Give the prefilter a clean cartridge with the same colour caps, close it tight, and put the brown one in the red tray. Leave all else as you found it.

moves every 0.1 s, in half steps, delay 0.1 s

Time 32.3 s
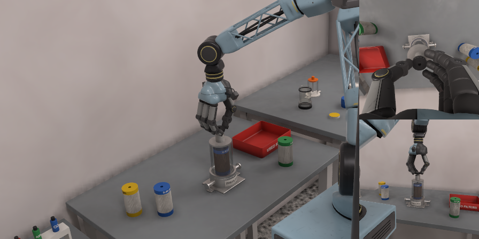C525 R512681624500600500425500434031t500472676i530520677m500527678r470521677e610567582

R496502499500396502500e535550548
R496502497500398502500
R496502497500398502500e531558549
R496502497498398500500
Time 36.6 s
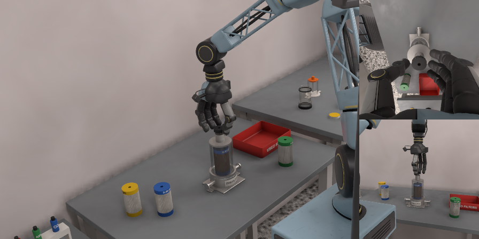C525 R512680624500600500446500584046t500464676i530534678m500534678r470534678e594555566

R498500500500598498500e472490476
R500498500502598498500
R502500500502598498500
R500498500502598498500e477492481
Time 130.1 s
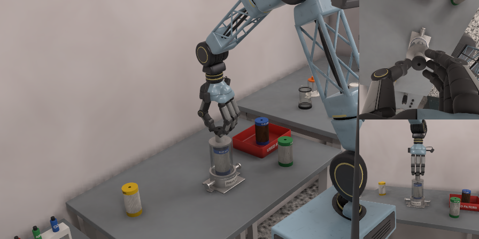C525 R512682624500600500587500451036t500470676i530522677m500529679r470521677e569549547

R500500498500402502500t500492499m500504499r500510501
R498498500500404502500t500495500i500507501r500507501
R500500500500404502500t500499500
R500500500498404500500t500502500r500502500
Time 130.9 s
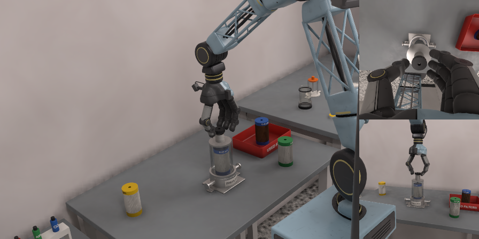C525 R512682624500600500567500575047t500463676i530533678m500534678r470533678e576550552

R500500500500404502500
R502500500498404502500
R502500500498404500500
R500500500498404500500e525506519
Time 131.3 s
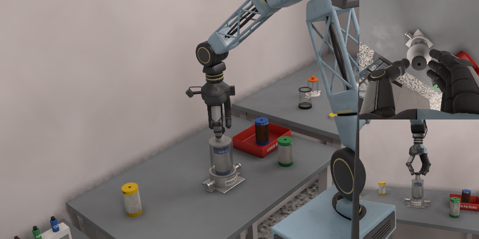C525 R512682624500600500506500600047t500464676i530533678m500534678r470533678e580550554

R500500500500404502500
R502500500500404502500
R500500500500408502500
R498500500500434500500
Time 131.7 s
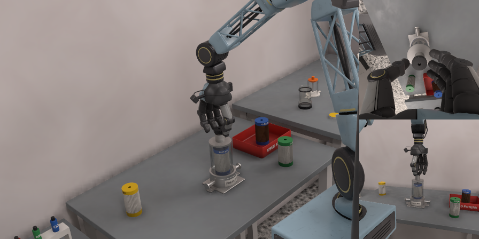C525 R512682624500600500443500582047t500464676i530533678m500534678r470533678e584552558

hold
R500500500500494500500
hold
hold
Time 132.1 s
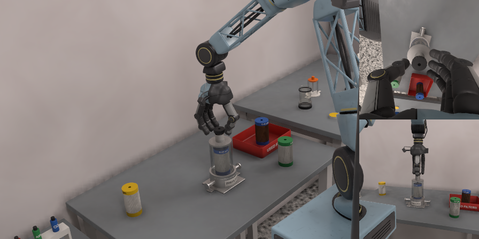C525 R512682624500600500421500562047t500464676i530533678m500534678r470533678e586552559

Rt500503500i500497500m500497500r500498500
Rt500506500i500494500m500494500r500494500
R500500500500502500500t500509500i500490500m500490500r500491500
Rt500511500i500489500m500489500r500489500
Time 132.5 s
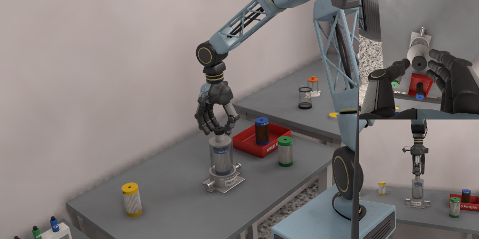C525 R512682624500600500422500562042t500466676i530531678m500532678r470531678e586552559

R500500500500502500500t500512500i500488500m500493500r500489500
R500500498500504500500t500499500i500495500m500501499r500495500
R500500500500510500500i500495500r500495500
R498500500500520500500t500507497i500498499m500493498r500498499
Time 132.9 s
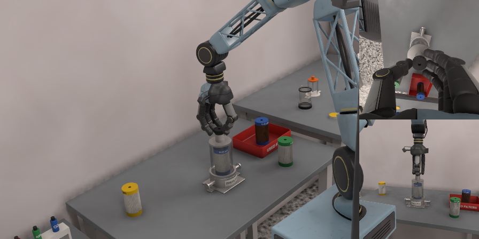C525 R512682624500600500423500564032t500472677i530518678m500528679r470520678e586552559

R500500500500548500500t500519494i500493497m500487497r500494497
R500500500500578500500t500528489i500489495m500483496r500489496e486496491
R498500500500596498500t500529488i500489496m500481495r500489496
R498500502500598498500m500480494
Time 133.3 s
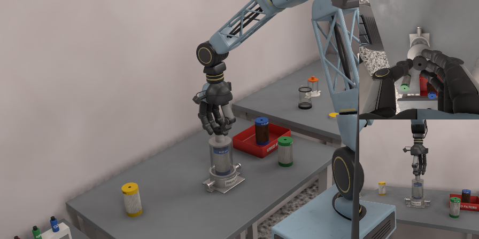C525 R512682623500600500446500584030t500475676i530512676m500528678r470514675e584551558

R497498504500598498500t500526489r500497499
R499498506500598500500
R501498506500600500500m500478494
R501498506500598498500
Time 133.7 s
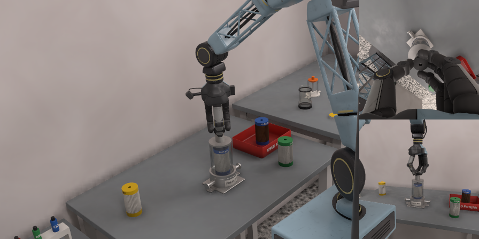C525 R512682623500600500510500599029t500476675i530505673m500529679r470507673e579550554

R501500506500596498500e486500491
R503500505500596498500
R505498505502596500500
R505498505500596498500
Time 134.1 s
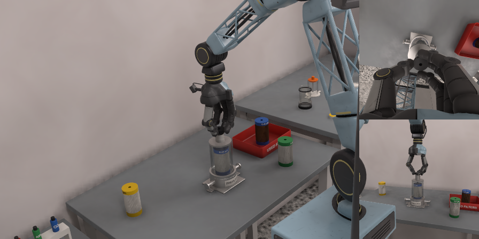C525 R511682623500600500570500572029t500476675i530505673m500529679r470507673e576550552

R507498504500596500500
R507498506500596500500
R507498504500590500500
R507498504500584498500m500476492e491498494
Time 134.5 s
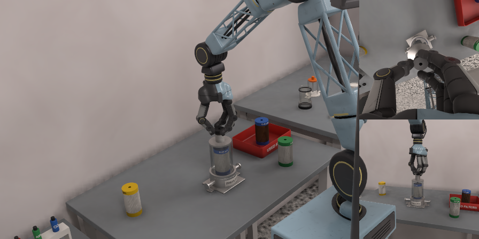C525 R511682623500600500599500515030t500476675i530504673m500530679r470507673e572550549

R509498504500580498500
R511498504500580498500i500504502m500474491
R512498502500580498500
R510498500500576498500
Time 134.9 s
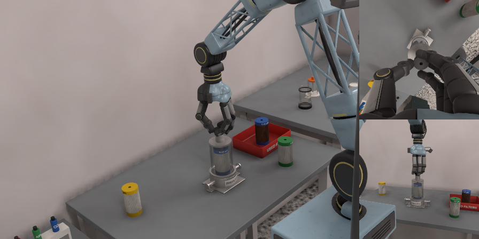C525 R511682624500600500593500462030t500477675i530502672m500530679r470507673e570550548

R511498498500552500500t500524490i500501500m500477493
R511500498500524500500i500499499
R509500496500508500500m500476492
Rt500525489
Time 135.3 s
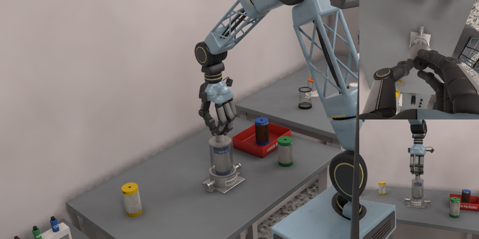C525 R511682624500600500574500433030t500476676i530505673m500530679r470507673e568549546

hold
Rt500514495m500486496
Rt500501500m500499500
R509500498t500499500i500501500m500501500r500501500
hold
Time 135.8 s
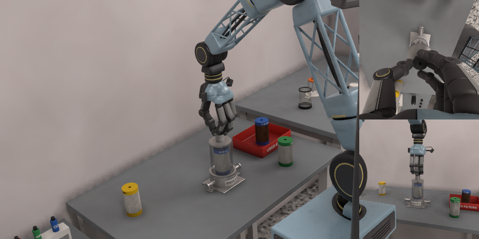C525 R511682624500600500574500432033t500474676i530504672m500530679r470507673e568549546

R506500499t500501499i500503501m500501500r500502500
Rm500502500r500502500
Rt500499499i500505501m500505500r500505501
Rt500495499i500516503m500507499r500516503
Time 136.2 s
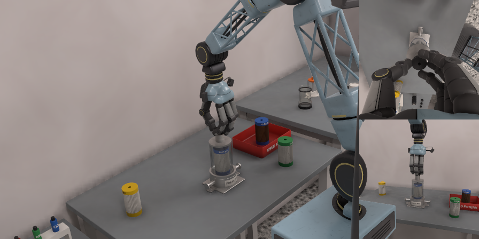C525 R512682624500600500573500431037t500471676i530506673m500532679r470509673e568549546

Rt500490499i500522504m500508499r500521504
Rt500486499i500523503m500509499r500522503
R500490500t500487500i500521502m500510499r500519502
R500472500t500489500i500518501m500510500r500516501
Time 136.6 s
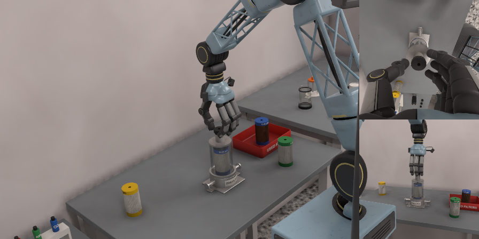C525 R512682624500600500573500431058t500460675i530529677m500541678r470531677e568549546

R502448498t500490501i500516501m500511500r500514501
R506430493t500490500i500513500m500510500r500512500
R509416486t500494500i500508500m500506500
R515412477m500502500
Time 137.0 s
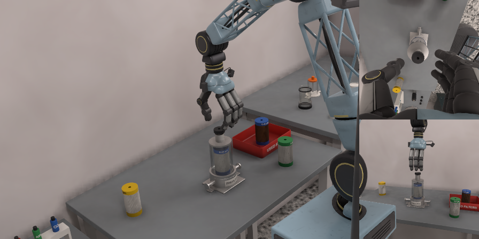C525 R513671623500600500573500431082t500449676i530548678m500554678r470547678e571547542

R520418473m500499500
R517434477m500498500
R511456486m500497500
Rm500497500
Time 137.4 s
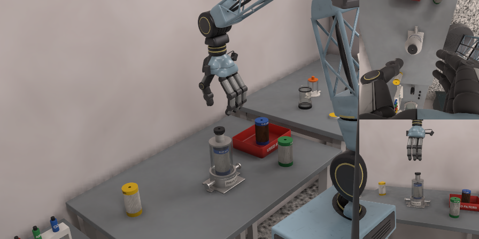C525 R516656618500600500573501431083t500447676i530550678m500554678r470550678e578543532

Rm500497500
hold
R500500500
hold
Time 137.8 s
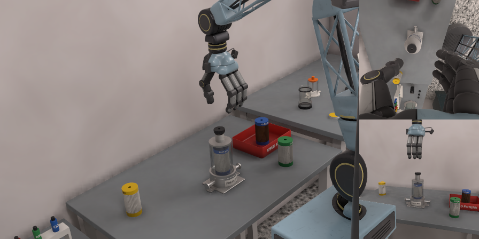C525 R516655618500600500573500431080t500447676i530550678m500551678r470550678e578543531

hold
hold
hold
hold
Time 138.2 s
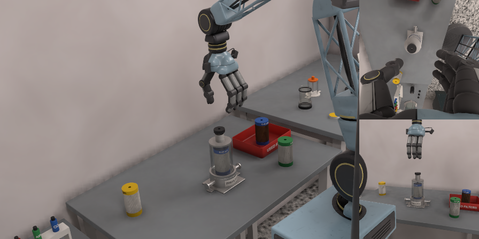C525 R516654618500600500573500431080t500447676i530550678m500551678r470550678e578543531

hold
hold
hold
hold
